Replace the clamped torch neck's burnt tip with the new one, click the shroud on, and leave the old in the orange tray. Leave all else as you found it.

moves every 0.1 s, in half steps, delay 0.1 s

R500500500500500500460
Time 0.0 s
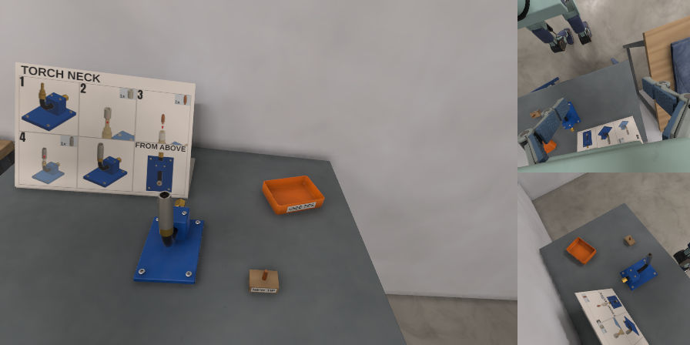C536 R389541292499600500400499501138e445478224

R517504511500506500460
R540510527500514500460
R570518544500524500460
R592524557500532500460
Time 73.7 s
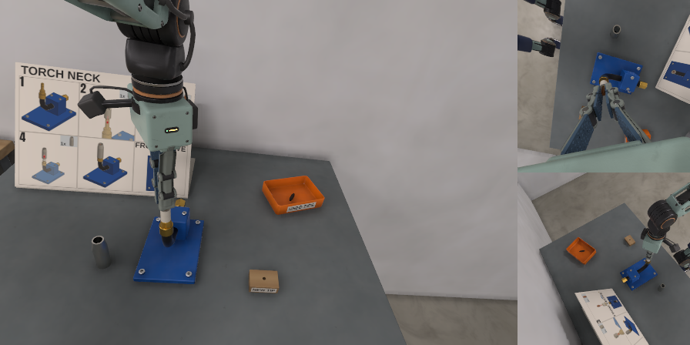C536 R471587345500600500454500589008e464493260

R500504500500614500500
R500504500498612498500
R500504500500612498500
R500504500500610498500
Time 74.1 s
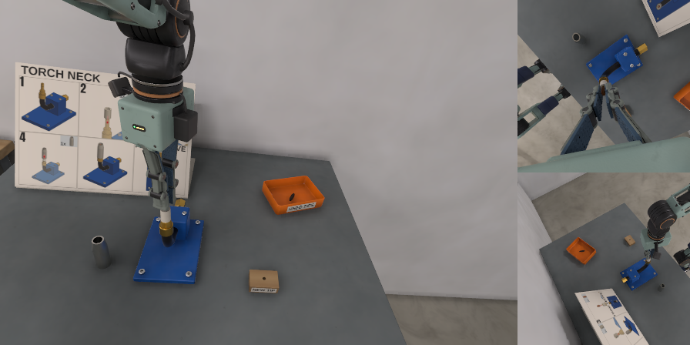C536 R471587345500600500538500593008e460493261

R500504500500612500500
R500504500500614500500
R500504500498612498500
R500504500498604498500
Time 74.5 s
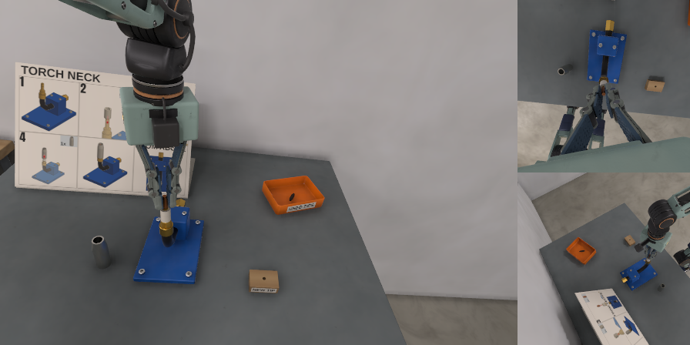C536 R471587345499600501595500532008e455493262

R500504500500564498500
R500504500500522500500e502500498
hold
hold
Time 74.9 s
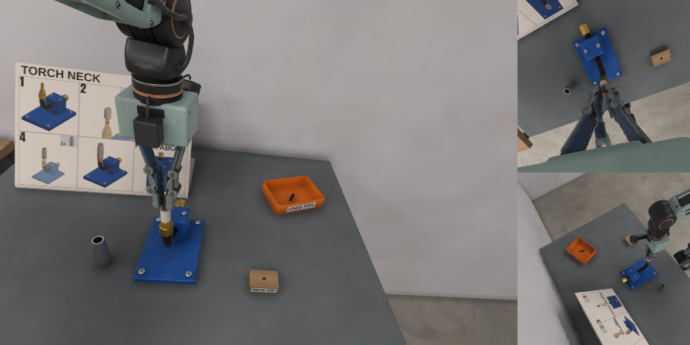C536 R471587345500600500600500492008e452493262

R500504500500498500515
R500504500500498500511
hold
hold
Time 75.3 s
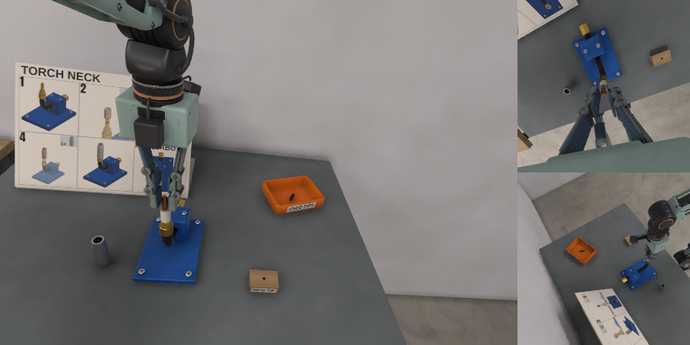C536 R471587345500600500600500493020e453493262

R500498500500492500500
R500500500500452500500
R500500500500410500500
R500500498500392500500
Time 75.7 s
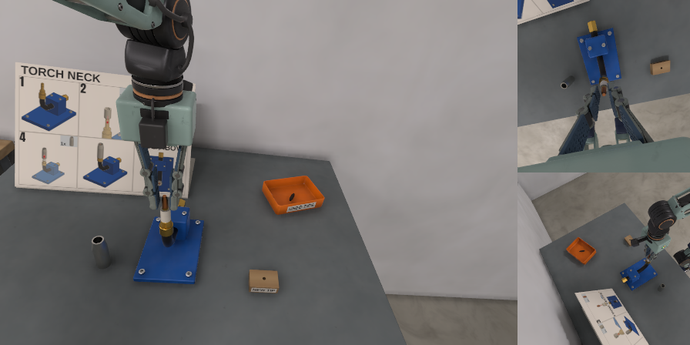C536 R471587345500600500598500518020e453493262

R500500500500388500500
R500500500500386500500
R500500500498386500500
R500500500498388500500
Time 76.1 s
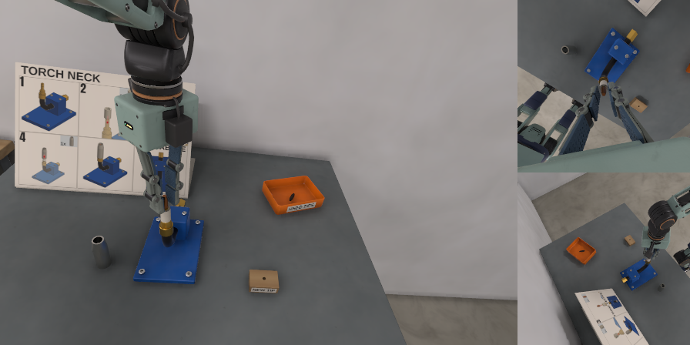C536 R471587345500600500550500587020e457493261

R500500500500390502500
R500500500500388502500e529502495
R500500500500388502500
R500500500500388500500
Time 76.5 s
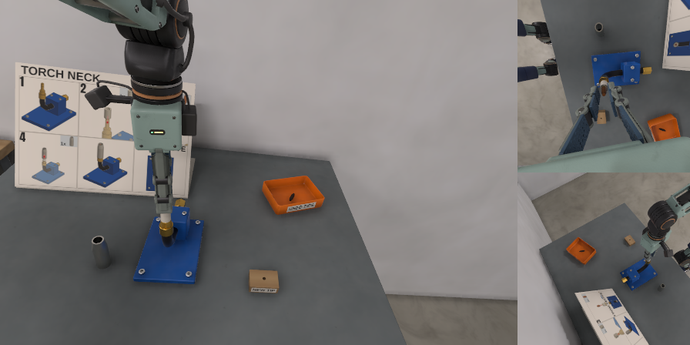C536 R471587344500600500467500595020e462493260

R500500500500388500500
R500500500500386500500
R500500500498388502500
R500500500498388502500
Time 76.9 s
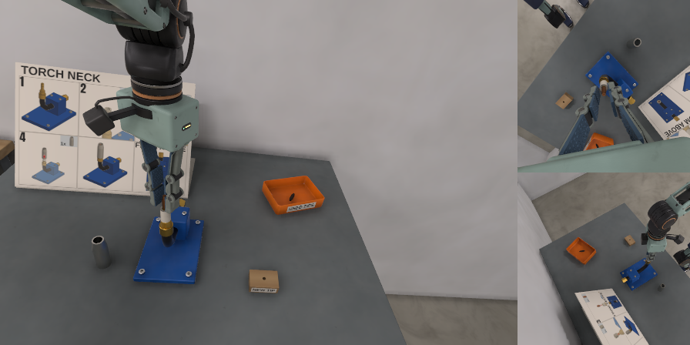C536 R471587344500600500407500537020e467493260

R500500500500388500500
R500500500500388500500
R500500500500388500500e531506499
R500500500500386502500
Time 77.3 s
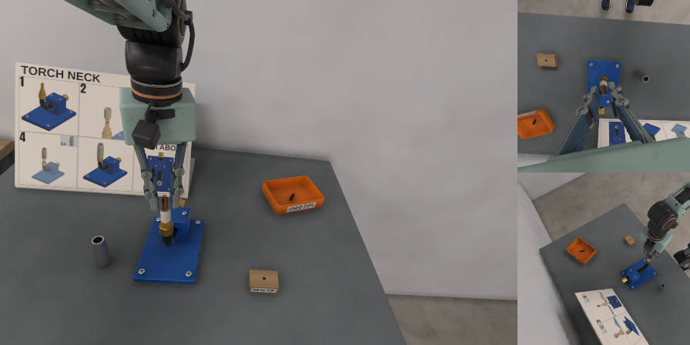C536 R471587344500600500411500454020e471495259

R500500500500386502500
R500500500500386500500
R500500500500388500500
R500500500500388500500
